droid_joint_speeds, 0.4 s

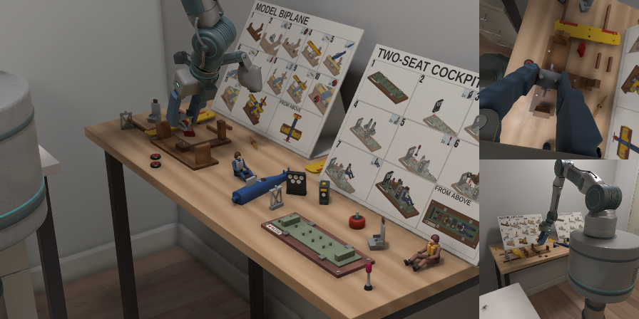R joints 22 58 101 55 39 35, 567 -79 97, 14 51 -85, 96 -28 -1, 36. Torso joints 337. Base. Camera -646 -1339 726, 68 62 -39, 66 -75 -4

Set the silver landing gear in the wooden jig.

[-0.09, 0.18, -0.12, 0.10, -0.05, -0.04, 0.64, 0.000, 0.000, 0.000, 0.000]
